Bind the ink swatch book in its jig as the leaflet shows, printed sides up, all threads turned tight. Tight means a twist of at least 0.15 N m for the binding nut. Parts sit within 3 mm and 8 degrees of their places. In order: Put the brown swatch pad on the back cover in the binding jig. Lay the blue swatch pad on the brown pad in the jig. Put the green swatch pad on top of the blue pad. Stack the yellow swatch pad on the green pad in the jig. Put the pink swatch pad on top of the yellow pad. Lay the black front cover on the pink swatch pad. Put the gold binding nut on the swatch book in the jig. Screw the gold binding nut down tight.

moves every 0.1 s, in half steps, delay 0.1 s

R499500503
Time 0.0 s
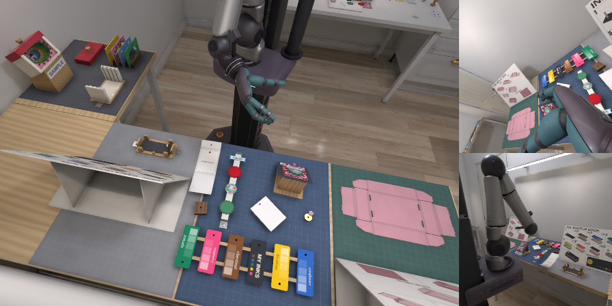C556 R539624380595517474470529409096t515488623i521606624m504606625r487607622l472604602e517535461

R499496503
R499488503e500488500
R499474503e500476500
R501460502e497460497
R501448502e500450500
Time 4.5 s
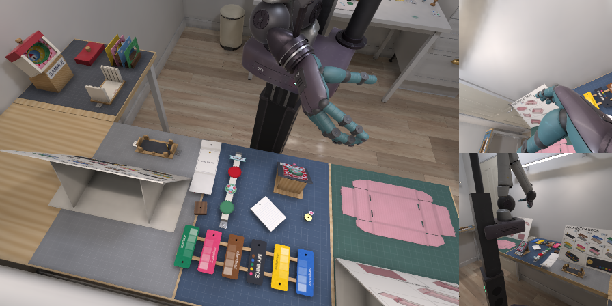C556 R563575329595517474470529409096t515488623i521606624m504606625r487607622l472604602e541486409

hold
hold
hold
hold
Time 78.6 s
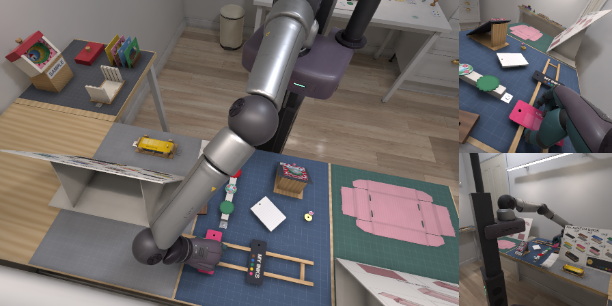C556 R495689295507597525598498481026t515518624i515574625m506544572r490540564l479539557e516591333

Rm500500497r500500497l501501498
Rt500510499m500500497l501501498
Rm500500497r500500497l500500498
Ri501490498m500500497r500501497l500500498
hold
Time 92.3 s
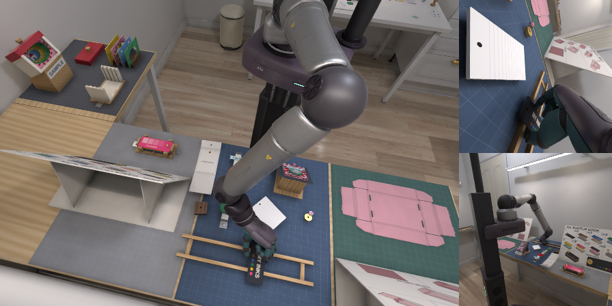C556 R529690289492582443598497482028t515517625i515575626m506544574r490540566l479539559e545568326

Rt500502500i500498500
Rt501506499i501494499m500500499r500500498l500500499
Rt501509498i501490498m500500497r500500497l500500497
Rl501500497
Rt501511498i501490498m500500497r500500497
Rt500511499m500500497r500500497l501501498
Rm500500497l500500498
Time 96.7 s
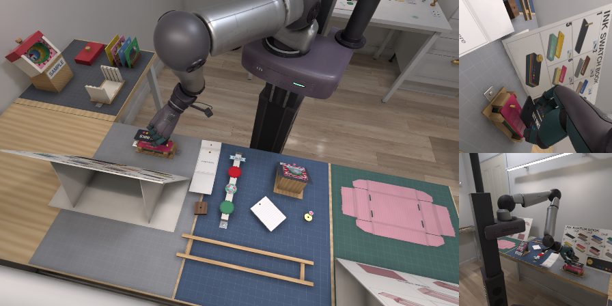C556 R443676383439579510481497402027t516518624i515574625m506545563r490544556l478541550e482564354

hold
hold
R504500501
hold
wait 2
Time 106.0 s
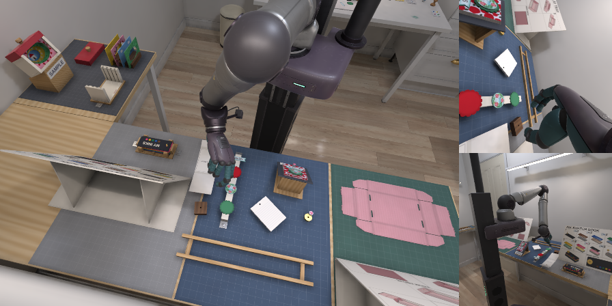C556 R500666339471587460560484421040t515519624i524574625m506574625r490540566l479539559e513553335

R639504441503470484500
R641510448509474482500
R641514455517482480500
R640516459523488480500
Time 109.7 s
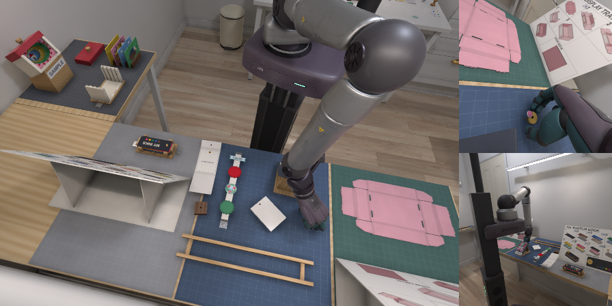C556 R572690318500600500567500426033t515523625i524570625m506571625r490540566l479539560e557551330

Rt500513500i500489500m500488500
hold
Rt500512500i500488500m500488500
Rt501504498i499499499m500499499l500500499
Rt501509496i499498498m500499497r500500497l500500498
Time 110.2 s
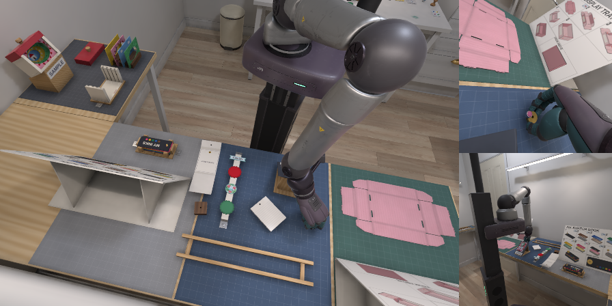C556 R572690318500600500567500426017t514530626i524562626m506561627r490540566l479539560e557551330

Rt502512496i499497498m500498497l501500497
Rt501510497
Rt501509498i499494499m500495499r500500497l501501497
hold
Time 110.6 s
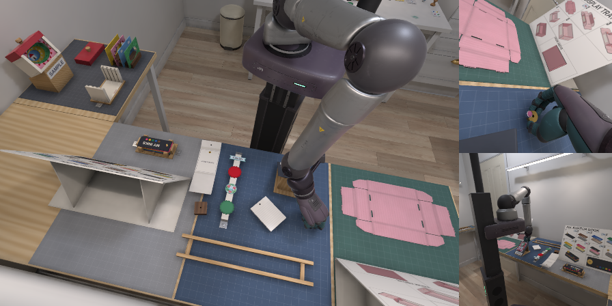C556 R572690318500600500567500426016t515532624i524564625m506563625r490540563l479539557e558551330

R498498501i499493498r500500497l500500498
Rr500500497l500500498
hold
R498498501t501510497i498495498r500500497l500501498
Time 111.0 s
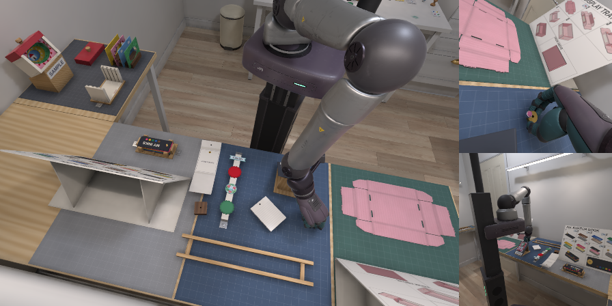C556 R572690318500600500567500426016t515531624i524563625m506562625r491540560l479540554e557551330

hold
hold
R498498501t502512497i499493499m500495498r499501499l500501498
R496498499t502513496i499493498
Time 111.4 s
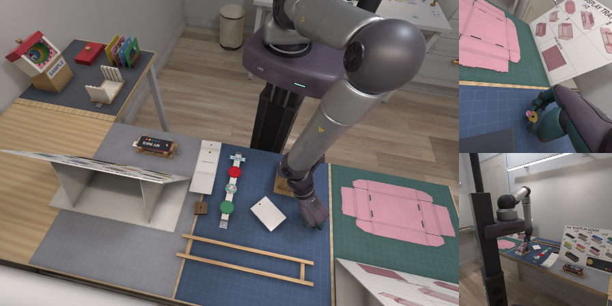C556 R572690318500600500567500426016t515532624i524563625m506562625r491540558l479541553e557551330

R495498497
R494498496m500494498r500501499
R494498496
R494498496
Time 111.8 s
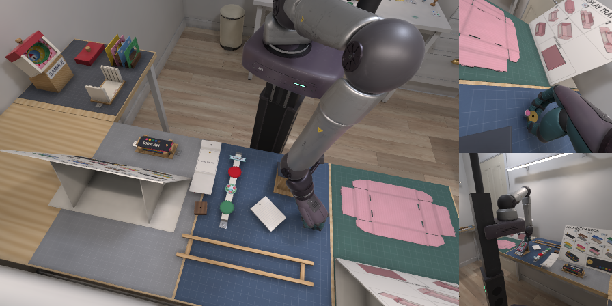C556 R571690317500600501567500426016t515532624i524563625m506562625r490541557l478542551e556551330

R494496496r500502499
R495492497
R495488497
R496484501
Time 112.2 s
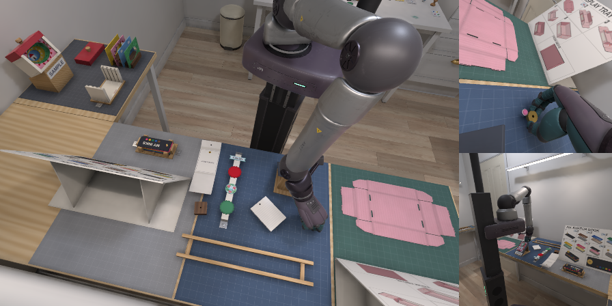C556 R570690316500600500567500426016t515532624i524563625m506562625r490543556l478542551e556551330

R496476501498498501500e502480508
R497468503496496499500e499472509
R487462506487486498500e492478507
R474462510475476495500e484490501
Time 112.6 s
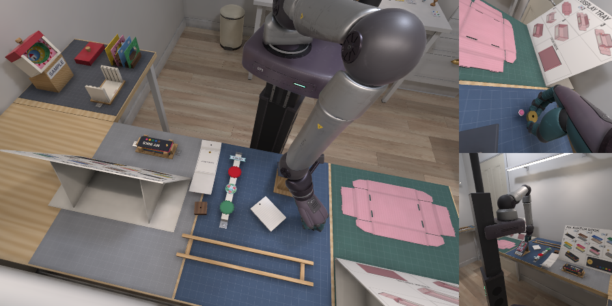C556 R570686315500600500568500426016t515532624i524563625m506562625r490543556l478542551e555547331

R456466514463470495500
R445472520455468498500
R434478523448468502500
R426480526446466507500
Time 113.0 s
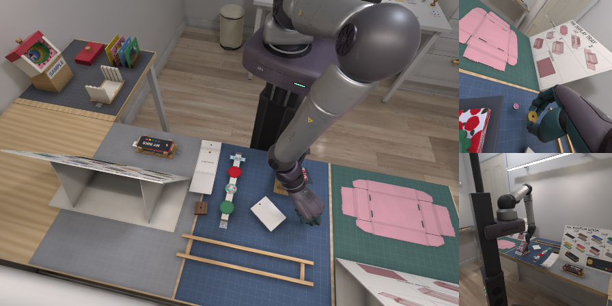C556 R563680317503598479579484441016t515532624i524563625m506562625r490543556l478542551e550549330

R415484529449464517500
R407484530455464523500
R395484534467462534500
R388484536479460540500e499508498
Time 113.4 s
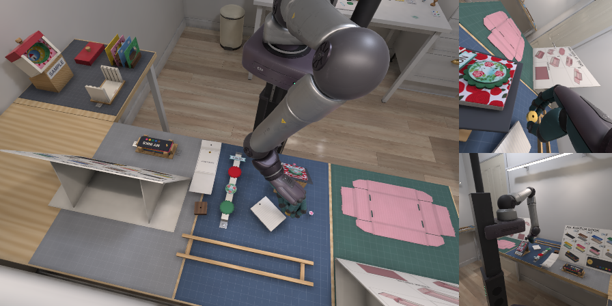C556 R549677320502588453591479463016t515532624i524563625m506562625r490543556l478542551e544555328

R384484539492458547500
R384484544503456549500
R386484545508456550500
R388486551512454551500
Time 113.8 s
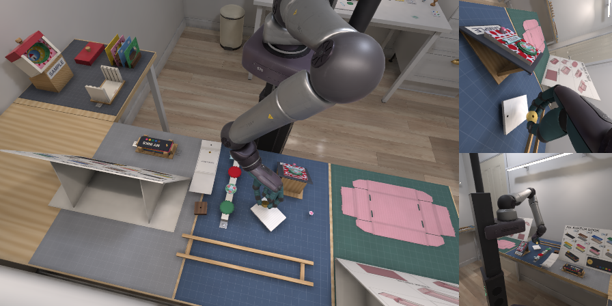C556 R533675325493585448599498484016t515532624i524563625m506562625r490543556l478542551e546555328

R391488554517454551500e542504501
R394488557518454551500e546516500
R398490562522454550500e544522499
R401490565524454549500e542528499
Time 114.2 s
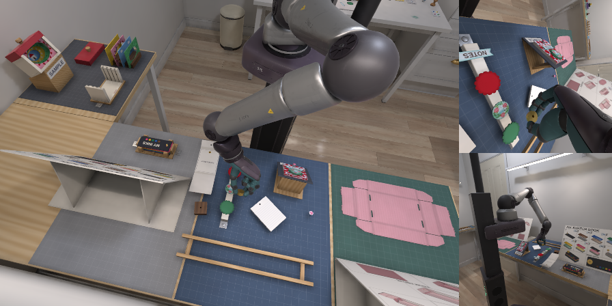C556 R512673335481585452594530515016t515532624i524563625m506562625r490543556l478542551e553556328

R401492570528454548500e544536499
R401492572529454545500e539546498
R402492574531454545500e537556499
R402494575534454541500
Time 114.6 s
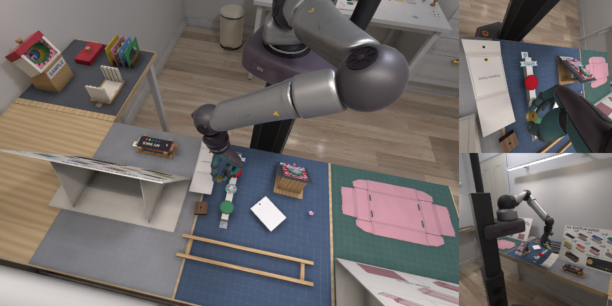C556 R495672346470586458576548544016t515532624i524563625m506562625r490543556l478542551e559563328

R400494581536456541500
R399496583538458538500
R397496586540458533500e504586501
R399498585543460524500e490592501
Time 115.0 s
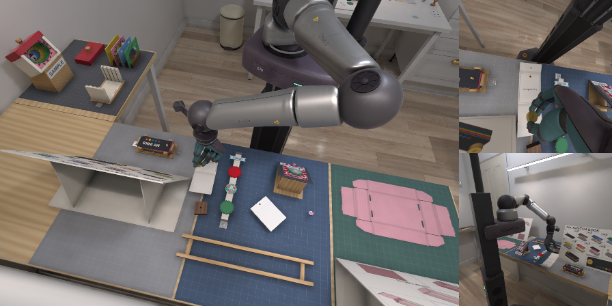C556 R479671359461586466550551570016t515532624i524563625m506562625r490543556l478542551e561574328

R402498580547460508500
R408498572548462491500t503512497m499494497
R415500563546464475500
R422500557542466461500
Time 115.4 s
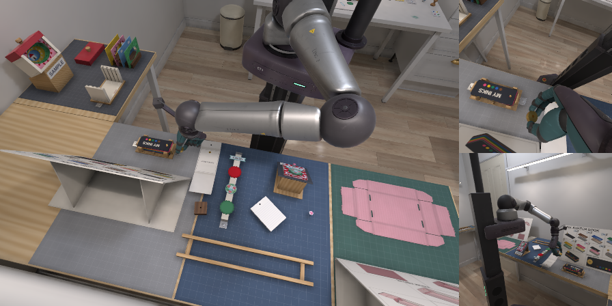C556 R463671372464591480530531590016t515532624i524563625m506562625r490543556l478542551e552587328

R432502549536468455500
R444504541530470455500
R459508530521476462500
R471508522514482472500
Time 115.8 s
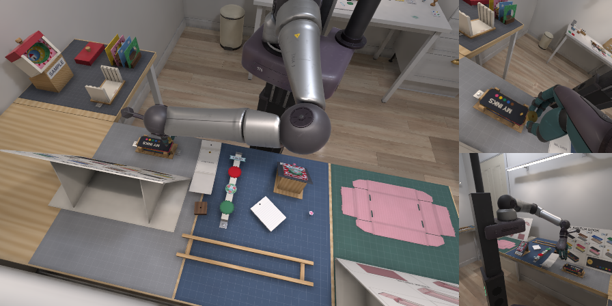C556 R453672380490599496516506598015t516532624i524563625m505561625r490543556l478542551e535591329

R485506513507490483500t500510497m501497499
Rt500508498i499494499
hold
Rm500497499
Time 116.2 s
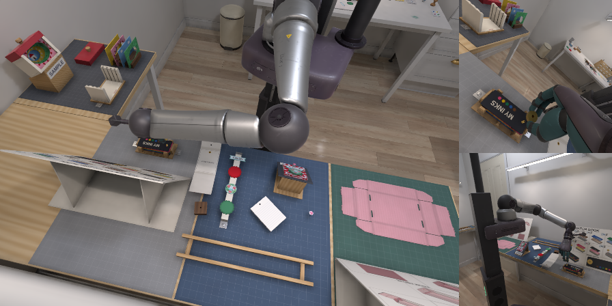C556 R451673382500600500511500599016t515532624i524563625m506562625r490543556l478542551e531593330

Ri499494498
hold
hold
hold
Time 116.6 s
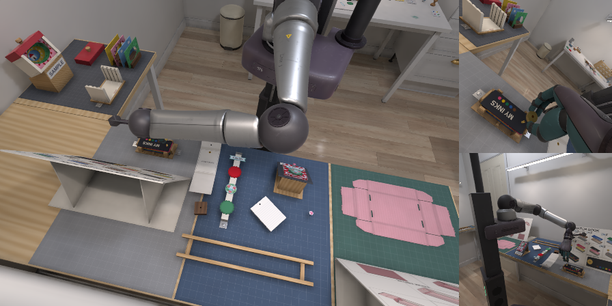C556 R451673382500600500511500599016t515531625i524563625m506562625r490543556l478542551e531593329

R500500500
hold
hold
R501500502
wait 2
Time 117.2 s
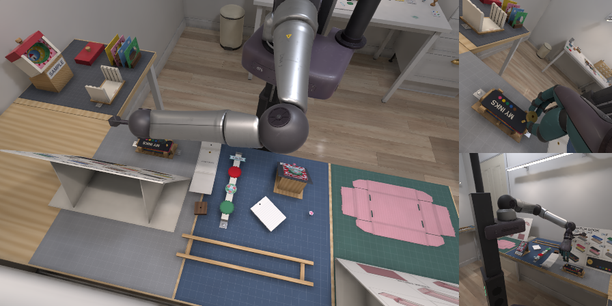C556 R451673382500600500511500599016t515531625i524563625m506562625r490543556l478542551e531593329

R503506501
R503514501
R503522501t501510497e506522504
R503526501e504522505
R503524501
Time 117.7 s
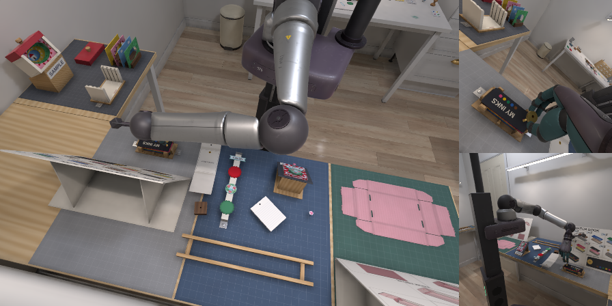C556 R451676381500600500511500599016t515532624i524563625m506562625r490543556l478542551e531595330

R501522502
R501516502
R499512503
R501510502
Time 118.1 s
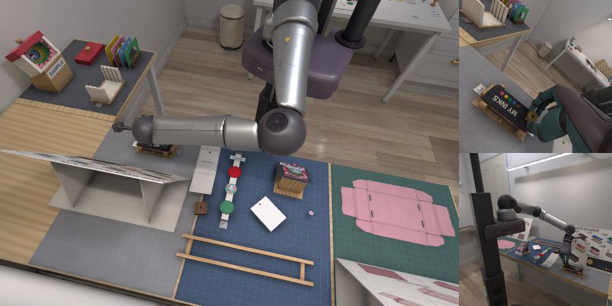C556 R451679381500600500511500599016t515532624i524563625m506562625r490543556l478542551e531597330

R501508502
hold
hold
hold
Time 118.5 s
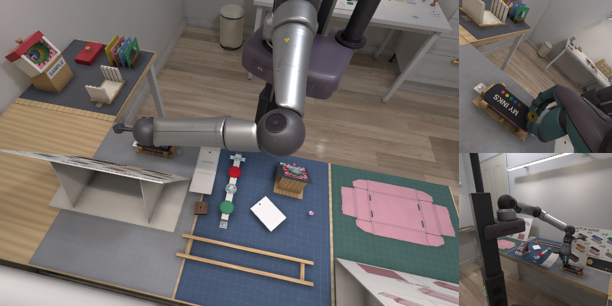C556 R451680381500600500511500599016t515532624i524563625m506562625r490543556l478542551e531597331

R499502503
R499504503
R501508502
R501508502500502500500
R501506502500516500500
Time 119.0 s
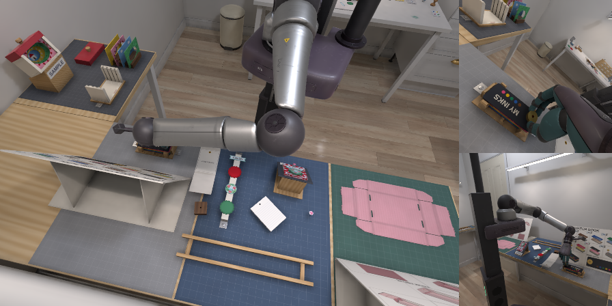C556 R451681381500600500511500599016t515532624i524563625m506562625r490543556l478542551e531598331

R501502502500534500500
R499500503500566500500t502509498i498493498
R499500503500594500500
R497500503500620500500
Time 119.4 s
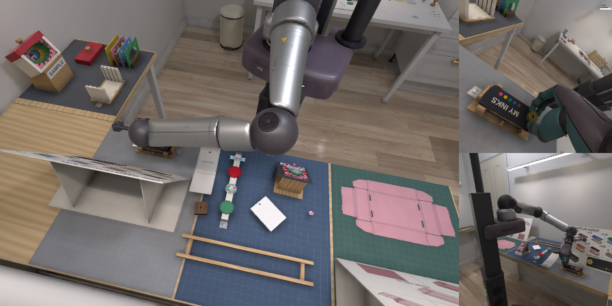C556 R451682381500600500534500594016t514532624i524563625m506562625r490543556l478542551e522597333

R497500503500636500500t503511497
R497500503500644500500t504512497i499493498m500496499e367476557
R497500503498648501500t504513496i499492497
R499500503497648499500m500495498
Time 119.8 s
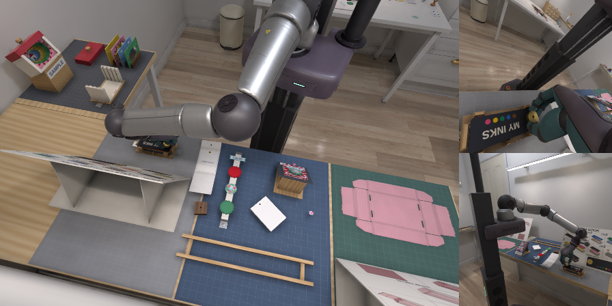C556 R451682381499600501589500545016t514532624i524563625m506562625r490543556l478542551e501592341

R499500504497650499500
R499500504497650499500i498492498
R499500504498650501500
R499500504498650501500e451450537
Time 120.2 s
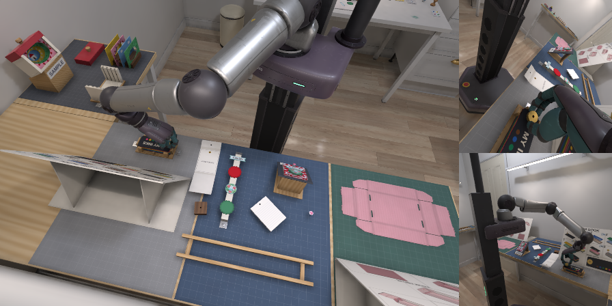C556 R451682382500600500597500474015t514532624i524562625m506562625r490543556l478542551e489587348

R501500504498650501500
R501500504500650500500
R503500503500650500500e486444509
R503500503500648500500
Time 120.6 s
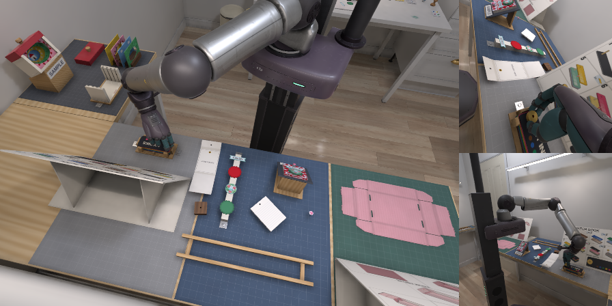C556 R451682382500600500544500410015t515532624i524563625m506562625r490543556l478542551e482578353

R503500503500648500500
R505500503500648500500e514434491
R506500504500646500500
R506500504500638500500e536442474
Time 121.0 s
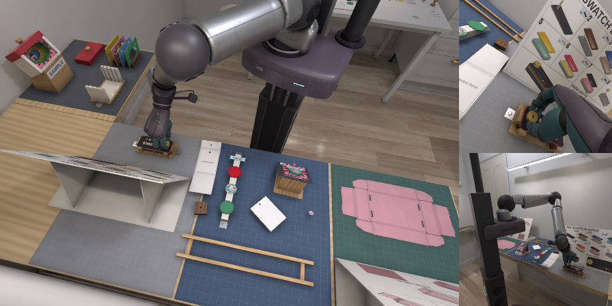C556 R451682382500600500452500412015t515532624i524563625m506561625r490543556l478542551e483565352

R506500504501626502500
R505500503501602502500
R505500503500576500500m500497499
R505500503500546500500
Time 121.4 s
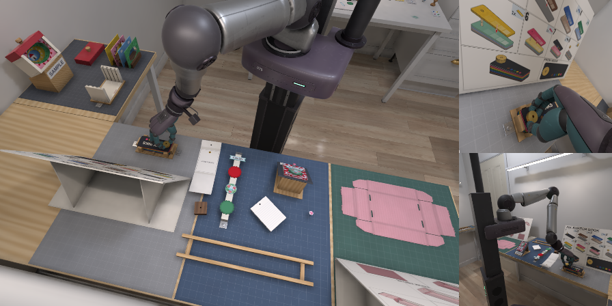C556 R451682382500600500407500462015t515532624i524563625m506561625r490543556l478542551e489558348

hold
hold
R501500502
hold
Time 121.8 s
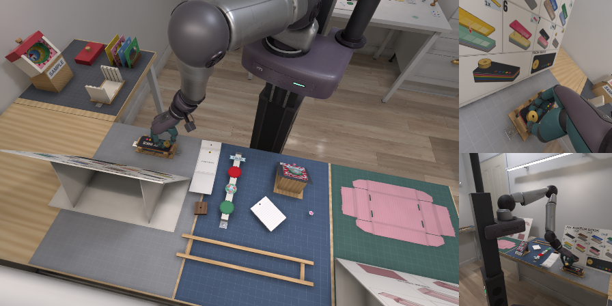C556 R451682382500600500403500476015t515532624i524563625m506562625r490543556l478542551e490556347

hold
R498498501500484500500t501506499i499496499m500498500
R497496499500464500500t500501500i500500501m500499500
R497496499500432500500t500498500i500502500m500502500e474524517
R497498499500404500500t500496500i500504500m500505500
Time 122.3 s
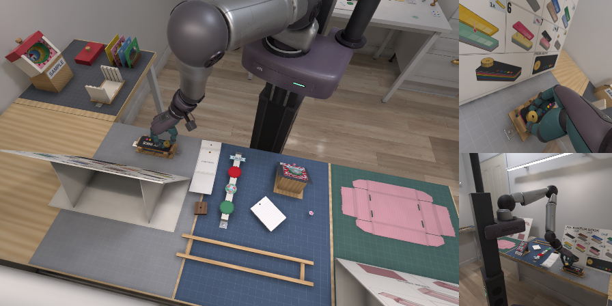C556 R451682382500600500406500465017t516531625i524564626m506562625r490543556l478542551e488558349

R500500500500380500500t499495499i500506499m500507499r500499502l500499501
R501500502500364500500t499495500i500504500m500505500r500496504l501497503e462560527
R504500505499356498500t500497500r500499505l500498505
R504498505499352498500t500499500r500499503
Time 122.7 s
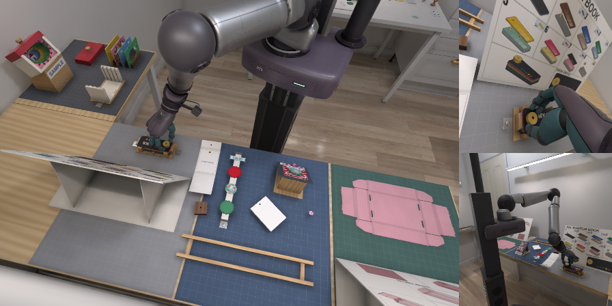C556 R450682381499600501449500414029t515525624i524569625m506569625r490541558l479540553e483566353

R504498505499350498500r500501505l500500503e490568507
R504498505499350498500l500501503
R504498505499350498500
R503498503501350497500r500500502l501500502e522562483
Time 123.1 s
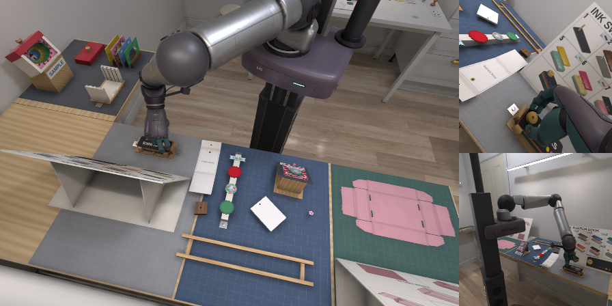C556 R451682382499600500530500405029t515525624i524569626m506569625r490541564l478540557e482577353

R503498501502352499500
R503498501502352499500
R503498501500352500500r500499501l500500501e558552458
R501500502499352498500
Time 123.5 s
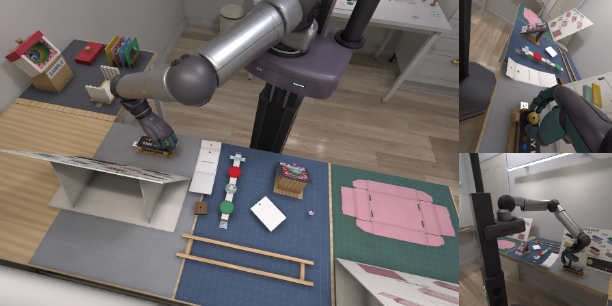C556 R451682382499600500592501460029t515525624i524569626m506569625r490541565l479539559e489586348

R500500500499352498500
R500500500502350499500
R502498499502350499500
R502498499502350499500e635534442
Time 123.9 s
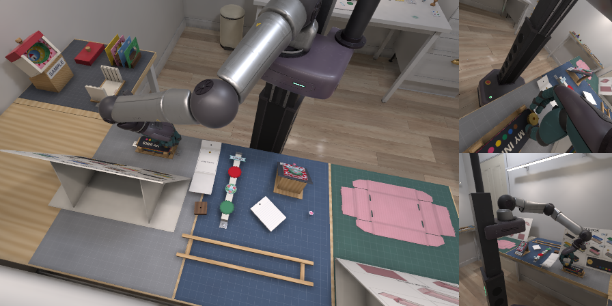C556 R451682382500600500591501542029t515525624i524569626m506569625r490540566l479539559e504592339

R503498501500352500500
R501498502500352500500e653532459
R501498502501360502500
R501496502503370501500
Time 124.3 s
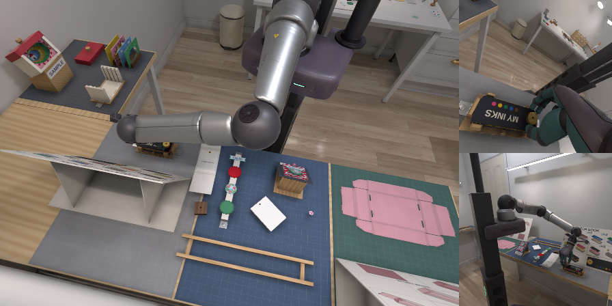C556 R451682382500600499538501592029t515525624i524569626m506569625r490540566l479539559e521596332

R501498504503396501500
R501496504503422501500t500505500i500493500m500494500
R501498504501454502500t500511500i500488500m500488500
Rt500511500i499493500
